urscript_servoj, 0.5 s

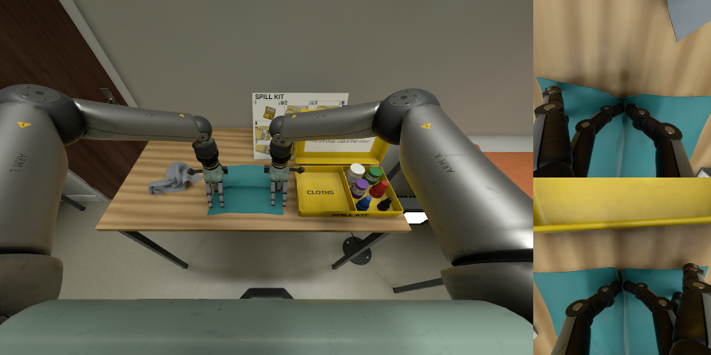R joints 95 8 -121 77 -61 11 -21, 572 -45 18, 0 1 -100, -100 -2 0, 0, tips 0 -10 145, 23 89 140, 0 8 147, -23 83 144. L joints 99 28 -127 88 -57 9 -29, 565 203 18, -1 0 -100, 100 1 -1, 0, tips 0 14 145, 23 -89 140, 0 -4 146, -23 -86 142. Torso joints 780. Base. Head 0 52. Camera 130 1 649, 61 0 -79, 0 -100 0
servoj([1.6494, 0.1354, -2.1119, 1.3355, -1.0586, 0.1967, -0.3617]) # right
rq_move(254) # right
set_thumb([0.000, -0.010, 0.145]) # right
set_index([0.023, 0.089, 0.140]) # right
set_middle([0.000, 0.008, 0.147]) # right
set_ring([-0.023, 0.083, 0.144]) # right
servoj([1.7278, 0.4822, -2.2239, 1.5371, -0.9940, 0.1629, -0.5014]) # left
rq_move(255) # left
set_thumb([0.000, 0.014, 0.145]) # left
set_index([0.023, -0.089, 0.140]) # left
set_middle([0.000, -0.004, 0.146]) # left
set_ring([-0.023, -0.086, 0.142]) # left
set_torso([0.780])
set_base([0.000, 0.000, 0.0000])
set_head([0.0017, 0.9065])

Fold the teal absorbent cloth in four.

servoj([1.6990, 0.1773, -2.0777, 1.4377, -1.0989, 0.1876, -0.3173]) # right
rq_move(255) # right
set_thumb([0.000, 0.003, 0.139]) # right
set_index([0.023, 0.087, 0.142]) # right
set_middle([0.000, -0.012, 0.137]) # right
set_ring([-0.023, 0.089, 0.140]) # right
servoj([1.7795, 0.5319, -2.2091, 1.6294, -1.0340, 0.1577, -0.4755]) # left
set_thumb([0.000, 0.000, 0.139]) # left
set_middle([0.000, 0.017, 0.136]) # left
set_ring([-0.023, -0.085, 0.142]) # left
set_base([0.000, 0.000, 0.0003])
